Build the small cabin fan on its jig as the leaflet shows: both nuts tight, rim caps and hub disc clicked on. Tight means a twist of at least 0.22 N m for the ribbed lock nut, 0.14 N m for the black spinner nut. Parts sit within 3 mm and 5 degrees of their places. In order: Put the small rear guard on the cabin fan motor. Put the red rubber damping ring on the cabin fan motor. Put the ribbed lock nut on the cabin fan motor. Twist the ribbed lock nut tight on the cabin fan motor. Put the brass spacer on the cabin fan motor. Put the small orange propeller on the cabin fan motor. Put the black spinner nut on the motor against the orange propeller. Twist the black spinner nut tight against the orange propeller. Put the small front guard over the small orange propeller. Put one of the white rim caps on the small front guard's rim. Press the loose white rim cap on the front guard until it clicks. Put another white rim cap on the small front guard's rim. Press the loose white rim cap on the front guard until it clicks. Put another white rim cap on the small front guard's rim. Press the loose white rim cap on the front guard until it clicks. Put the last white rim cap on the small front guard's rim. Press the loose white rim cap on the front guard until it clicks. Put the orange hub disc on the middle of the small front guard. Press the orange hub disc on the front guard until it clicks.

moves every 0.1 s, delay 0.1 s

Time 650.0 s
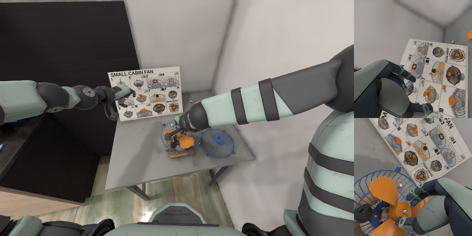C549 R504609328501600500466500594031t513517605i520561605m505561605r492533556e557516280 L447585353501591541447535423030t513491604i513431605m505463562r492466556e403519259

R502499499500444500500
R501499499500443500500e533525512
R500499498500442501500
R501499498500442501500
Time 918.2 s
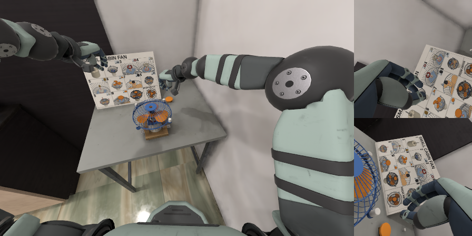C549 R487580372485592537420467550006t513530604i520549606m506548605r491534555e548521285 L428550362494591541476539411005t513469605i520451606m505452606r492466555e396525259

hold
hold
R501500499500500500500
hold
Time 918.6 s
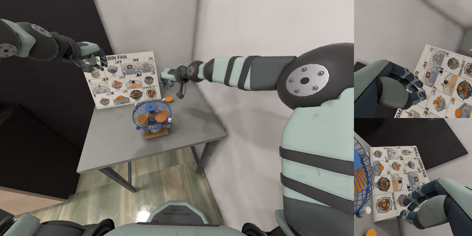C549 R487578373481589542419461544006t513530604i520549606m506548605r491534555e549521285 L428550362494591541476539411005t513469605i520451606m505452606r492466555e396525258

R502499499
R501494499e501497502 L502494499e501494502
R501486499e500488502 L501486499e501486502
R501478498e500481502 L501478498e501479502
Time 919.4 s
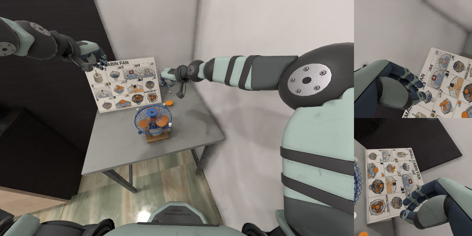C549 R488578373481589542419461544006t513530604i520549606m506548605r491534555e550521285 L428550362494591541476539411005t513469605i520451606m505452606r492466555e396525258

hold
L501499499
hold
hold
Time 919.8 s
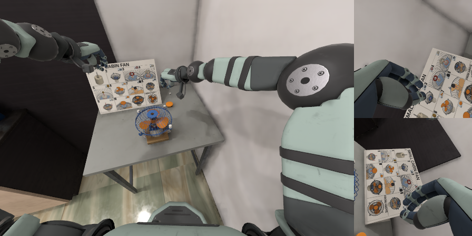C549 R488579373481589542419462544006t513530604i520549606m506548605r491534555e550521285 L428550362494591541476539411005t513469605i520451606m505452606r492466555e396525258

B501500501
B507498507
B518495518
B529492530
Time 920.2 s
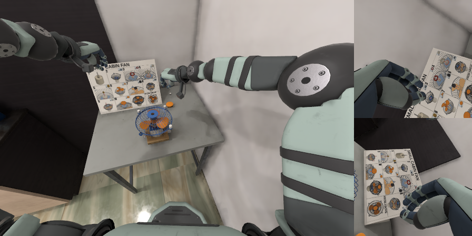C549 R488578373481588543419461544006t513530604i520549606m506548605r491534555e550521286 L428550362494591542476539411005t513469605i520451606m505452606r492466555e396525259

B539489539
B546487546
B550487550
B549488550
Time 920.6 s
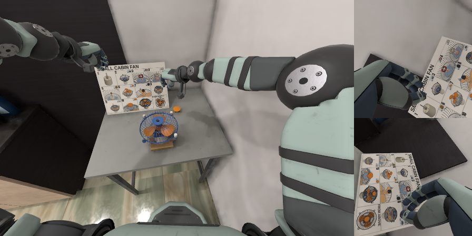C549 R488579373481589542419462544006t513530604i520549606m506548605r491534555e549521289 L428550362494591541476539411005t513469605i520451606m505452606r492466555e396525260

B545489546
B538490539
B530492530
B518495519
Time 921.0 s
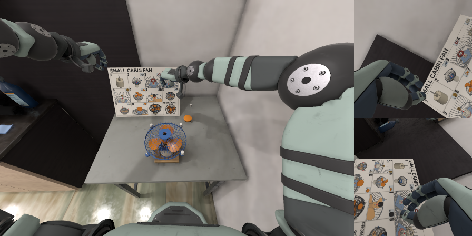C549 R487579372481589542419462544006t513530604i520549606m506548605r491534555e550521284 L428550361494591541476539411005t513469605i520451606m505452606r492466555e396525257

hold
hold
hold
hold
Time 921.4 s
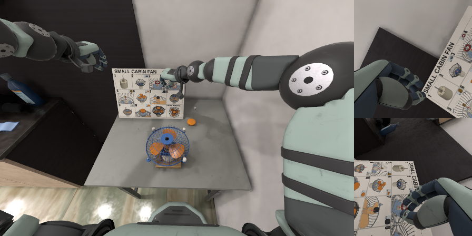C549 R488578372481589542419461544006t513530604i520549606m506548605r491534555e550521285 L428550361494591542476539411005t513469605i520451606m505452606r492466555e396525258

hold
hold
hold
hold
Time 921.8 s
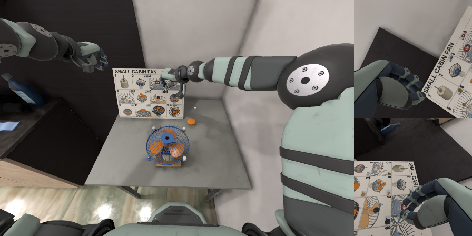C549 R488579373481589542419462544006t513530604i520549606m506548605r491534555e550521285 L428550362494591541476539411005t513469605i520451606m505452606r492466555e396525258

hold
hold
R512502506499506502500t500499501i500501500m500502500
R523504514499513505500t500495501i500504500m500505500
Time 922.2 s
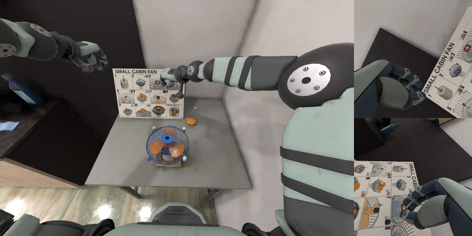C549 R488578373481589542419461544006t513530604i520549606m506548605r491534555e550521285 L428550361494591541476539411005t513469605i520451606m505452606r492466555e396525259

R533506520498519507500t500492500i500508500m500508500
R539508523498523508500t500490500i500510500m500510500
R540514524497525508500
R538521523496525507500
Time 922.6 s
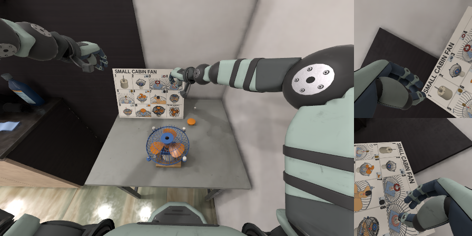C549 R500581381484588544436456564020t513523605i520556606m506556605r491534555e553522286 L428550362494591541476539411005t513469605i520451606m505452606r492466555e396525258

R533530522490522504500
R528537521485518501500
R523542519482517500500
R520545516482517500500
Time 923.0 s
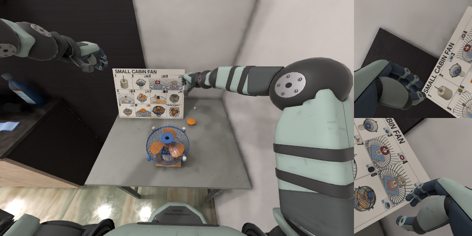C549 R514594390491593536463464586028t513519605i520560606m506560605r491534555e553529292 L428550362494591541476539411005t513469605i520451606m505452606r492466555e396525258

R518547513482517500500
R518547513483516500500
R517545511485513500500
R517544509488510500500
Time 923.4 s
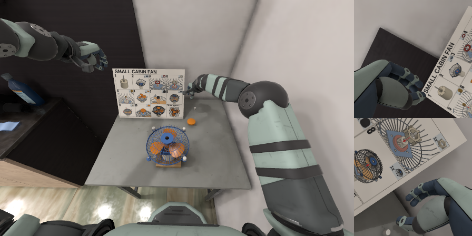C549 R522614396497599511486489598028t513519605i520560606m506560605r491534555e547546301 L428550361494591541476539411005t513469605i520451606m505452606r492466555e396525258

R516538506494506500500
R514532504
R511524502
R509518500
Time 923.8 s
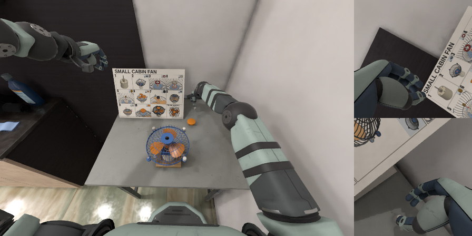C549 R529631400497600499496500600028t513519605i520560606m506560605r491534555e545564306 L428550361494591541476539411005t513469605i520451606m505452606r492466555e396525258

R506509499
hold
hold
hold
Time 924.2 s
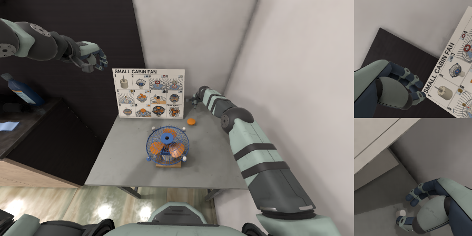C549 R531636400497600500496500600028t513519605i520560606m506560605r491534555e545568306 L428550361494591541476539411005t513469605i520451606m505452606r492466555e396525258

hold
hold
R501498497
hold
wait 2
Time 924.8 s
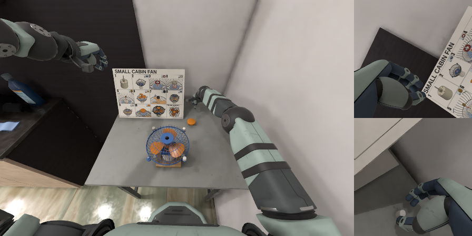C549 R531636400497600500496500600028t513519605i520560606m506560605r491534555e546568306 L428550361494591541476539411005t513469605i520451606m505452606r492466555e396525258

R503504499
R505509499
R505512499
R505511499
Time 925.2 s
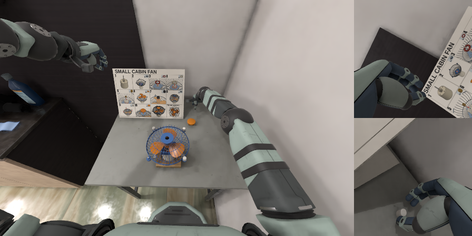C549 R532638400497600500496500600028t513519605i520560606m506560605r491534555e546570307 L428550361494591541476539411005t513469605i520451606m505452606r492466555e396525258

R503510498
R502508497
hold
hold
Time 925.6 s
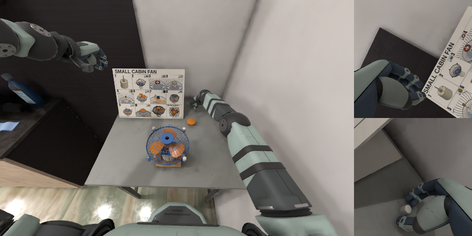C549 R533643401497600500496500600028t513519605i520560606m506560605r491534555e546574307 L428550361494591541476539411005t513469605i520451606m505452606r492466555e396525258

R501499498
hold
hold
Rt500503500i500497500m500498500
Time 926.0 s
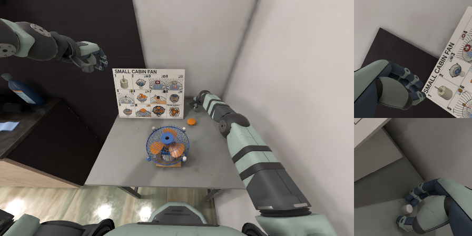C549 R533643401497600500496500600028t513519605i520560606m506560605r491534555e546575307 L428550361494591541476539411005t513469605i520451606m505452606r492466555e396525258

Rt500506500i500494500m500495500
hold
Rt500505500i500494500m500495500
Rt500504500i500494500m500495500
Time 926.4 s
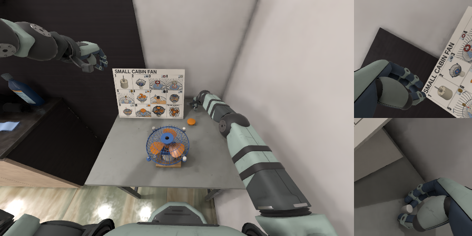C549 R533643401497600500496500600018t513524605i520555606m506555605r491534555e546575307 L428550361494591541476539411005t513469605i520451606m505452606r492466555e396525258

Rt500505500i500494500m500495500
Rt500505500i500494500m500495500
Rt500505500i499494500m500495500
Rt500501500i499493500m500495500
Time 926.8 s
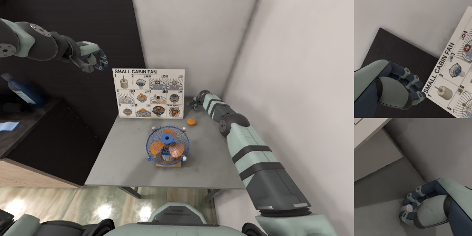C549 R533643401497600500496500600008t513528605i521548606m506550605r491534555e546575307 L428550361494591541476539411005t513469605i520451606m505452606r492466555e396525258

Rt500505499i499497499m499498499
Rt501511496i499496497m499497497r500500498
Rt502517494i498495497m499495497
Rr500500497
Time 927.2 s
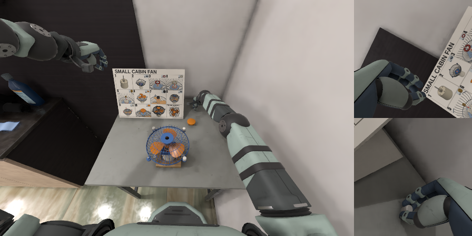C549 R533643401497600500496500600006t513529605i520546606m505549605r491534554e546575307 L428550361494591541476539411005t513469605i520451606m505452606r492466555e396525258

Ri498492497m500493497
Rr500500498
Rt501513495r500500498
hold
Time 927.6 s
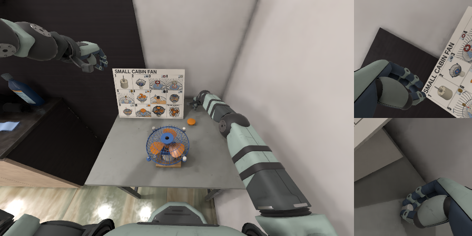C549 R533643401497600500496500600005t513530604i520547606m505549605r491534551e546575307 L428550361494591541476539411005t513469605i520451606m505452606r492466555e396525258

R501497497r500500498
R501489497
R500479497r500501498
R496469491502499501500
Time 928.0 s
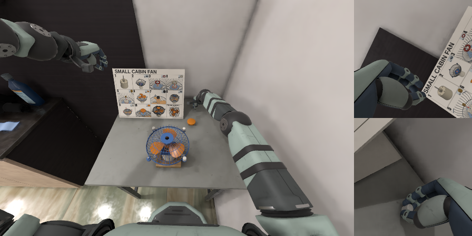C549 R533640401497600500496500600005t513530604i520547606m505549605r491534550e546573307 L428550361494591541476539411005t513469605i520451606m505452606r492466555e396525258

R491463483504496501500e511449495
R484461474507492501500r500501498e518444489
R478464467509489501500e518447484
R475466463511488501500e514451480
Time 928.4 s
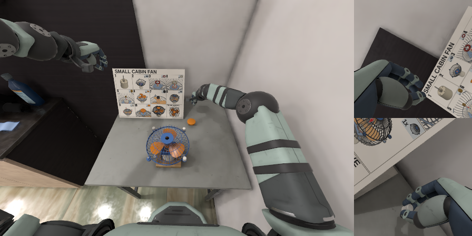C549 R527625393496600508488492599005t513530604i520547606m505549605r491535548e551552304 L428550361494591541476539411005t513469605i520451606m505452606r492466555e396525258

R474467461511487501500e511458479
R473467461511487501500
R474467462511488501500
R474467462511488501500
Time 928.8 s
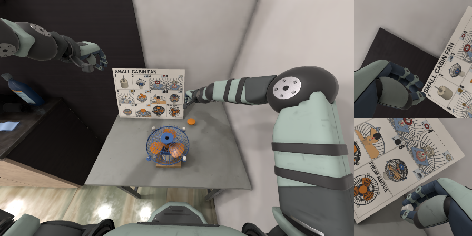C549 R515610378492597524470475592005t513530604i520547606m505549605r491536547e556532294 L428550361494591541476539411005t513469605i520451606m505452606r492466555e396525258

R475468462511487501500
R475471459510487501500
R475476456508487501500
R474481454502487498500
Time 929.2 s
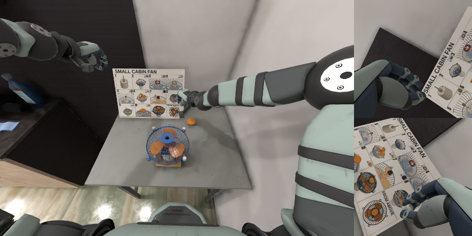C549 R504598362485592537455461580005t513530604i520547606m505549605r491536547e558520284 L428550362494591541476539411005t513469605i520451606m505452606r492466555e396525258

R475487453495487495500
R476492451490486494500
R477497450489486493500
R478499449489486493500
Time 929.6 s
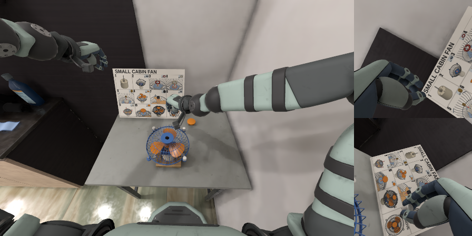C549 R493593342485595527437470572005t513530604i520547606m505549605r491536547e557512274 L428550362494591541476539411005t513469605i520451606m505452606r492466555e396525259

R478499449489486493500
R478499450489487494500
R478499450490487494500t500513496
R479502451490487493500e491497494
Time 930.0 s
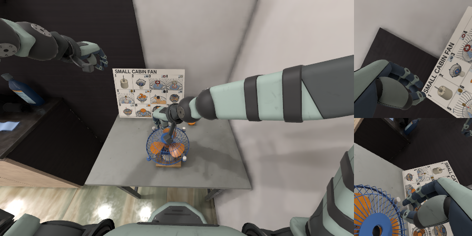C549 R483593320491599509422487561005t513530604i520547606m505549605r491536547e553508267 L428550362494591541476539411005t513469605i520451606m505452606r492466555e396525259

R480504454491488494500e492500501
R483510462493491496500e494504508
R486516470e490505508
R490517478
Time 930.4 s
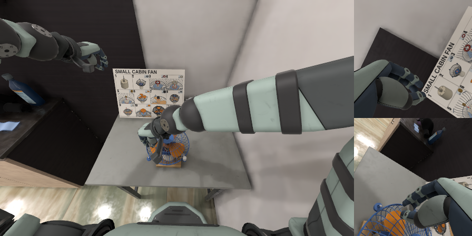C549 R475596302499600498413500549005t512530604i520546605m505549605r491536547e550507266 L428550362494591541476539411005t513469605i520451606m505452606r492466555e396525259

R493515485499500500500
R497510491
hold
hold
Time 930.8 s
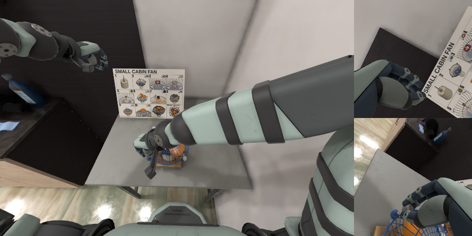C549 R472602297499600496413501549005t512530604i520546605m505549605r491536547e546508267 L428550362494591541476539411005t513469605i520451606m505452606r492466555e396525259

hold
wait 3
R500500500
Rt502514495
hold
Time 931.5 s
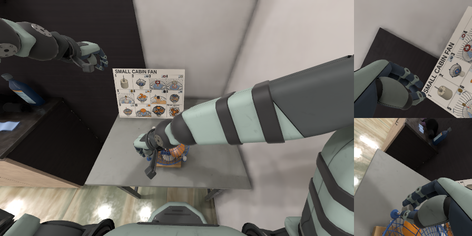C549 R472602297499600497413501549005t512530604i520546605m505549605r491536547e545508268 L428550362494591541476539411005t513469605i520451606m505452606r492466555e396525259

hold
hold
R502501499
R503504499
R502505499
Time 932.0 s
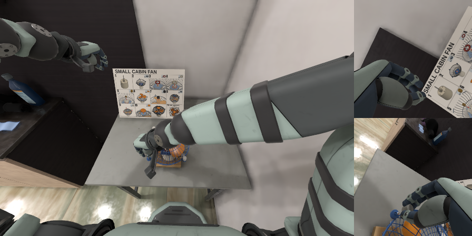C549 R472602297499600497413501549005t512530604i520546605m505549605r491536547e545509268 L428550362494591541476539411005t513469605i520451606m505452606r492466555e396525259

R501505499
R501504499
R501504499
R501504499501500500500
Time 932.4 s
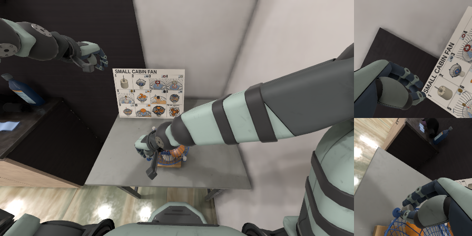C549 R472604297499600496413501549005t512530604i520546605m505549605r491536547e545509269 L428550362494591541476539411005t513469605i520451606m505452606r492466555e396525259

R501505499
R501505499
R501505499
R501504499
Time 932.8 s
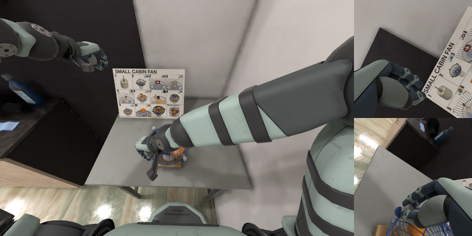C549 R472607298499600497413500549005t512530604i520546605m505549605r491536547e543510270 L428550362494591541476539411005t513469605i520451606m505452606r492466555e396525259

R501504499t503514495m499492496
R501505499
R501504499
hold
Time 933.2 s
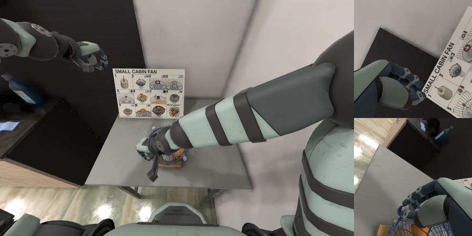C549 R472609297499600497413500549005t512530604i520546605m505548605r491536547e542511271 L428550362494591541476539411005t513469605i520451606m505452606r492466555e396525259

R501500499
hold
hold
Rt501508497i499496498m500496498
Rt500501500i500499500m500499500
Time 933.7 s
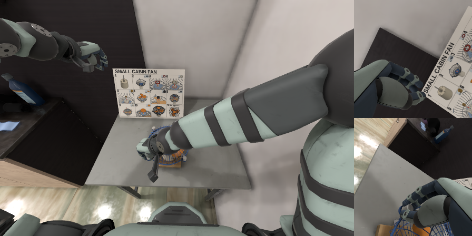C549 R472609297499600497413500549005t513530604i520547605m504548605r491536547e542511271 L428550362494591541476539411005t513469605i520451606m505452606r492466555e396525259

Rt500499500i500501500m500501500
hold
Rt500500499i500501500m500501500
Rt500499500i500501500m500501500
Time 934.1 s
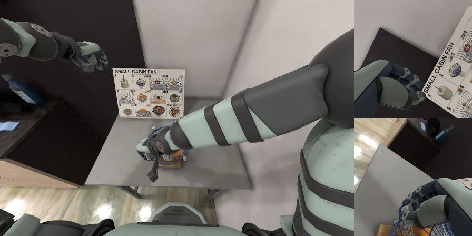C549 R472609297499600497413500549008t513528605i520548606m504550605r491536547e542511271 L428550362494591541476539411005t513469605i520451606m505452606r492466555e396525259

Rt500497500i500504500m500504500
Rt500497500m500504500
Rm500503500r500500501
Ri500502500m501500500r500499504
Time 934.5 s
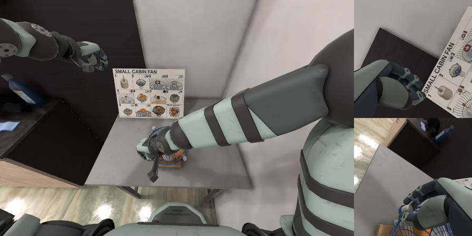C549 R472609297499600497413500549014t512526605i520552606m505553605r491536547e542511271 L428550362494591541476539411005t513469605i520451606m505452606r492466555e396525259

R501497499
R501493499t500501500r500499505
R501489499t500503500i500496500m500498500r500499506
R501488499t500505500i500494500m500496500
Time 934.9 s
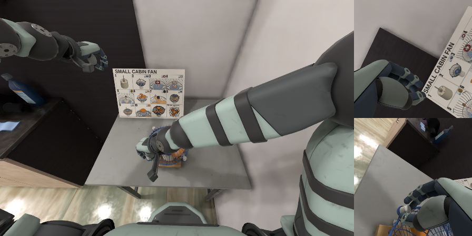C549 R472608297499600497413500549015t512525604i520553606m505553605r491534552e543511271 L428550362494591541476539411005t513469605i520451606m505452606r492466555e396525259

R501490499t500505500i500494500m500496500
Rt500505500i500493499m500495500
R502499499t500504500i500494499m500495500
R502501499t500504500m500495500
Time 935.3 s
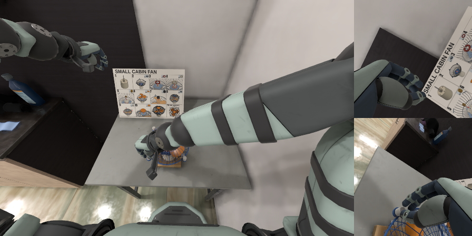C549 R472605298499600497413500549003t513531604i520545605m505548605r491534556e544509269 L428550362494591541476539411005t513469605i520451606m505452606r492466555e396525259

R501501499501500500500t500504500m500495500
Rt500504500m500498500
Rt500505499i499498500m500498499r500500499
Rt501511496i498494498m499495497r500500497
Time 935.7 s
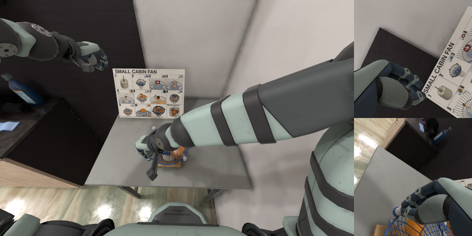C549 R473605298499600498413500549000t513534605i520543605m505543605r491534556e544509269 L428550362494591541476539411005t513469605i520451606m505452606r492466555e396525259

Rt502516493i497491497m499492496
R501500499t502516492m499492496
R501503499t502515493r500500498
R501506499t502514494r500500498
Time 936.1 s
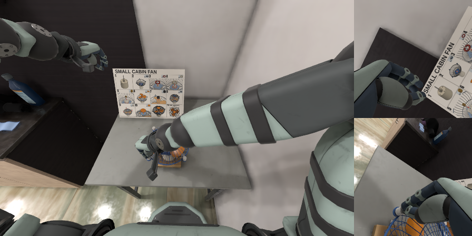C549 R473606298499600498413500549000t512538603i520542605m505541604r491534553e544509269 L428550362494591541476539411005t513469605i520451606m505452606r492466555e396525259

R501507499i498492496r500500498
R502508499t502510496i498493497m500496498r500500498
R502508499500500500500t501504499i499496499m500499500r500500498
Rt501505498m500498499r500501499
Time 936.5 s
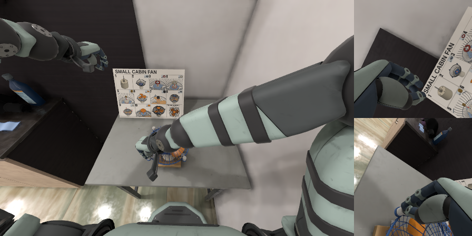C549 R472606298498600499413499549000t512538603i520542605m505541604r491534550e543510270 L428550362494591542476539411005t513469605i520451606m505452606r492466555e396525259

Rt501506498
Rt501507498i498494498m500497499
Rt501509497
R502507499t501510496i498493497m500496498r500501499
Rt501511495m500495497
Rt502512495i498493497
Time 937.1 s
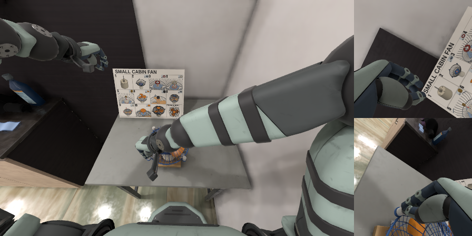C549 R472606298498600498413499549000t513538604i520542605m505541604r491535549e543510270 L428550362494591541476539411005t513469605i520451606m505452606r492466555e396525259

Rt502513494i498493497m500494497r500500499
Rt502514494i497492497
R501500499500500500500r500500499
R501499499
R501497499500500500500t501513495i498492497
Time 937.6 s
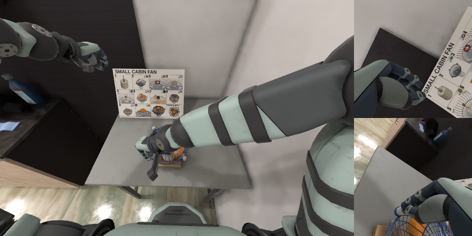C549 R472606298498600498413499549000t513538603i520542605m506541604r491536548e543510270 L428550362494591541476539411005t513469605i520451606m505452606r492466555e396525259

R502490498t501507497i500499499m499498498r500499502
R502482498t500497500i500502499m499504500r500499504
R501478499t499493501i500507500m500507501r500499505
R501480499t499493501i500505500r500499505e511497497
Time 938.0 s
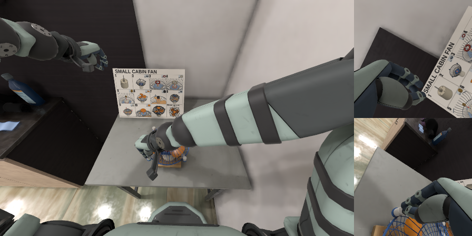C549 R473603297498600498413500549000t513537604i520542606m506542604r491535549e545508267 L428550362494591541476539411005t513469605i520451606m505452606r492466555e396525259

R501489500i500505500m500504501r500499504
R501496500t500497500
hold
hold
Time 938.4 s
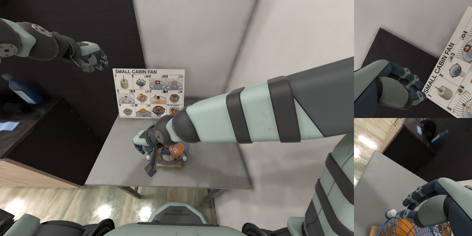C549 R473598298498600498413499549005t512530605i520548605m506548605r492534555e548508266 L428550362494591541476539411005t513469605i520451606m505452606r492466555e396525259

R501500499
R501498506500502501500
R502494519499505502500e500502504
R505489535499509504500e501503504
